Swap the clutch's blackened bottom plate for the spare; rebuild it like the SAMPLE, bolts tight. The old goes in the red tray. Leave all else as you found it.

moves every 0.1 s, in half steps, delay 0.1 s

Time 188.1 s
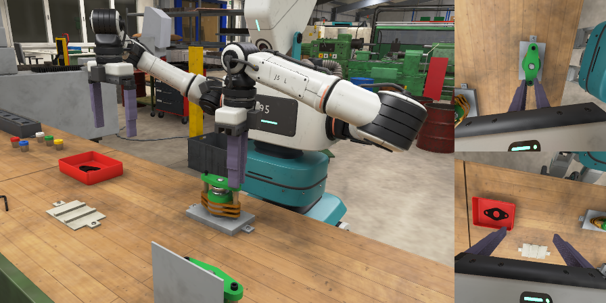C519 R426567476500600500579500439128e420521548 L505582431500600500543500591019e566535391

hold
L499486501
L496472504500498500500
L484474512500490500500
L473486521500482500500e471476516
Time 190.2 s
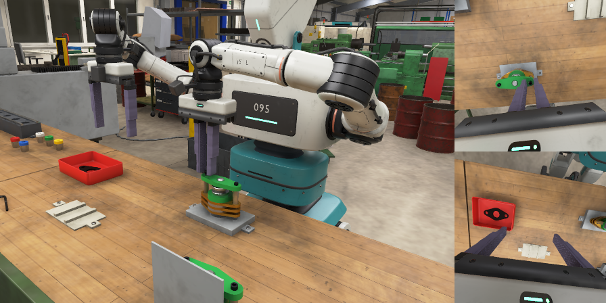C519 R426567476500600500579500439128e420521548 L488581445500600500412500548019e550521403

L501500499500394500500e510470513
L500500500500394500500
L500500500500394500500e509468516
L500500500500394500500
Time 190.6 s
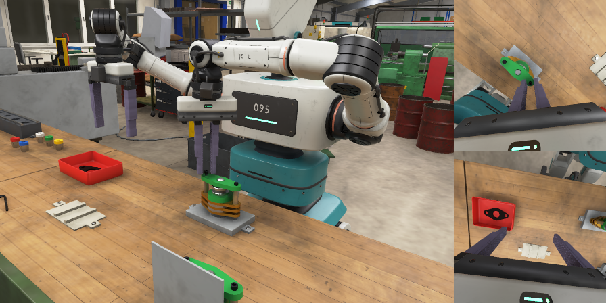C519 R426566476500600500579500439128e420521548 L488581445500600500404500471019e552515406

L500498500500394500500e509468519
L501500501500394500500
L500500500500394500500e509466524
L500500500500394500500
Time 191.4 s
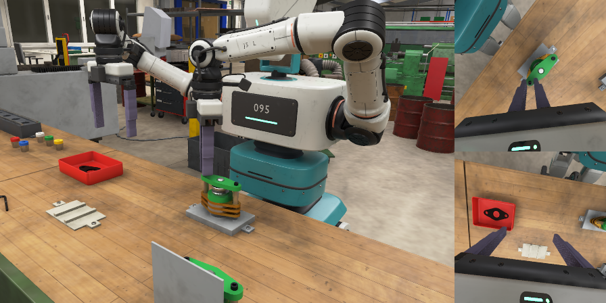C519 R426567476500600500579500439128e420521548 L488581445500600500532500405019e556501415

L500500500500394500500e508468537
L500500500500394500500e504480524
L500498500499394501500e503494509
L500500500500394500500e503498503
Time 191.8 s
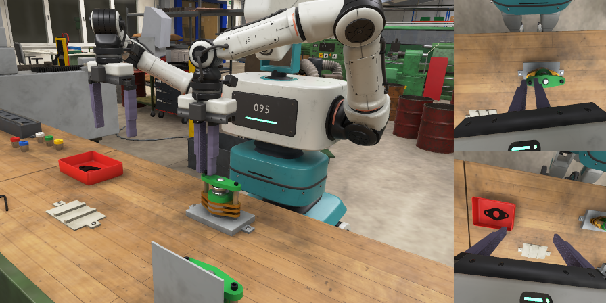C519 R426567476500600500579500439128e420521548 L488581445500600500590500457019e557494422

L500500500500394500500e501498504
L500500500500398500500e501500499
L500500500500420500500
L500500500500444500481
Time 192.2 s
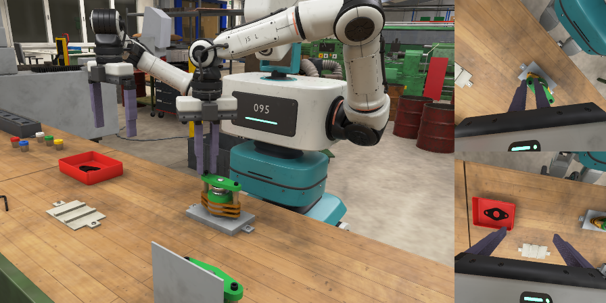C519 R426566476500600500579500439128e420521548 L488581445500600500594500534019e557494423

L500500500499468501500
L500500500500484500500
L500500500500494500500
hold
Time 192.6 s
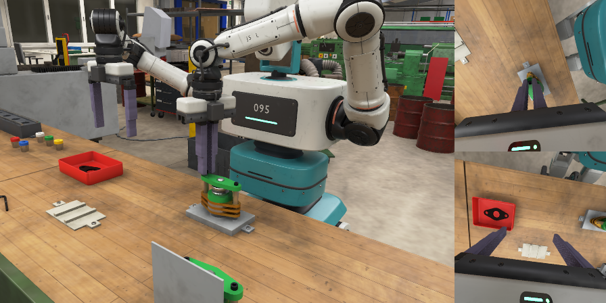C519 R426566476500600500579500439128e420521548 L488581445500600500580500559009e557493425

hold
hold
hold
L500500500500544500500
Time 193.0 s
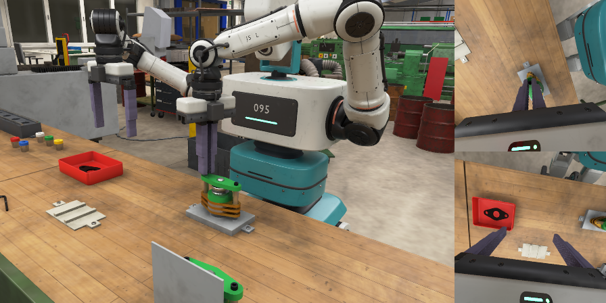C519 R426567476500600500579500439128e420521548 L488581445500600500580500560009e557493425

L500500500500590500500
L500500500500606500500e495534457
L500500500501606499500
L500500500501608499500e492532466
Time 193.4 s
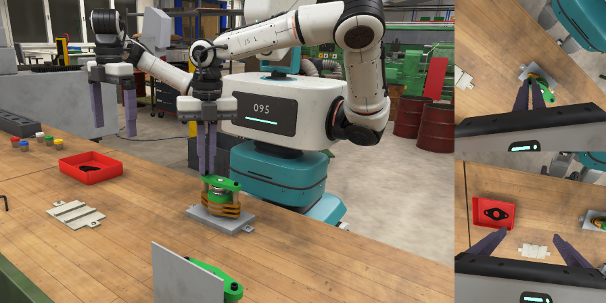C519 R426567476500600500579500439128e420521548 L488581445500600499599500511009e556497419

L500500500501608499500
L500500500500606500500e494532473
L500500500500606500500
L501500499500608500500e492532477
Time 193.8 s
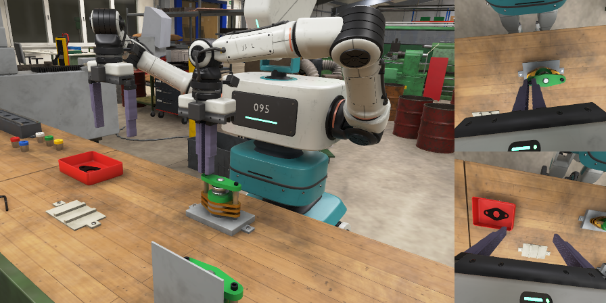C519 R426567476500600500579500439128e420521548 L488581445500600500577500436009e555505412

L501500499501608499500
L501500499501606499500e491530481
L501500499500606500500
L501500499500608500500
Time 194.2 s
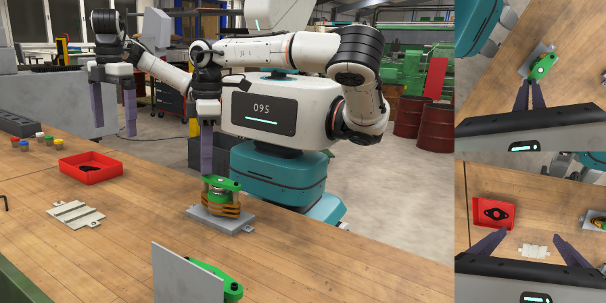C519 R426566476500600500579500439128e420521548 L488581445500600500506500400009e553512407

L501500499499608499500e489528488
L501500499499606499500
L501500499500606500500
L501500499500608500500e492524491
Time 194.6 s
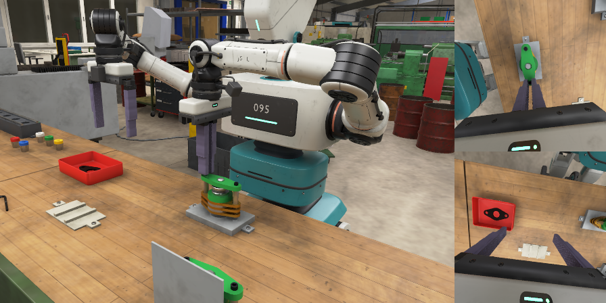C519 R426567476500600500579500439128e420521548 L488581445500600500432500426009e551519404

L500500497500608500500
L500500497499608499500
L500500497499608501500e492522494
L500500497499606501500
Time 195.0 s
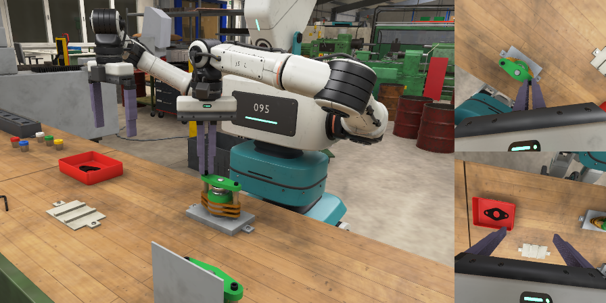C519 R426566477500600500579500439128e420521548 L488581445500600500400500498009e548525402

L500500497500606500500
L500500497499608499500e492522497
L500500497500608500500e501496501
L500500497500606500500e503494500
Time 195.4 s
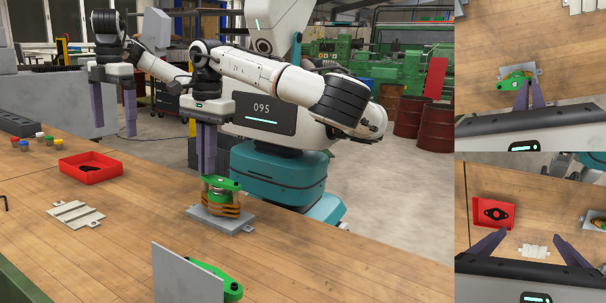C519 R426567476500600500579500439128e420521548 L488581445500600500430500571009e547530401

L500500497499602501500
L499500499499582501500
L499500499500556500510e496506501
L499500499500532500500
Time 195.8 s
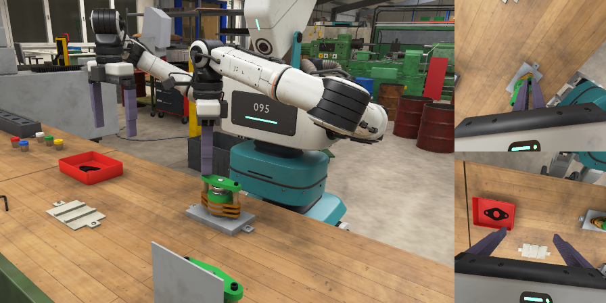C519 R426566476500600500579500439128e420521548 L488581445500600500495500600009e546532400

L499500499500516500500
hold
L501500501500502500500
hold
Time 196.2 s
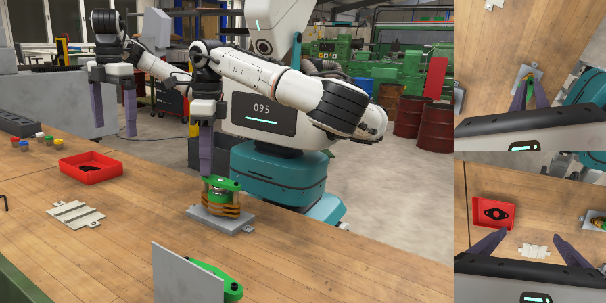C519 R426567476500600500579500439128e420521548 L488581445500600500511500599019e546532400

hold
hold
hold
L500500500500454500500
L500500500500410500500
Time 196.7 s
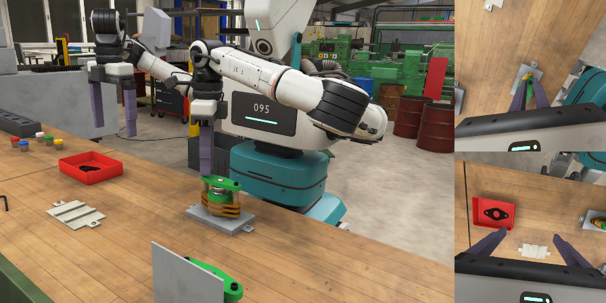C519 R426567476500600500579500439128e420521548 L488581445500600500507500600019e546532400

L500500500500394500500e506476506
L500500500500392500500
L500500500500392500500e508472506
L500500500500394500500
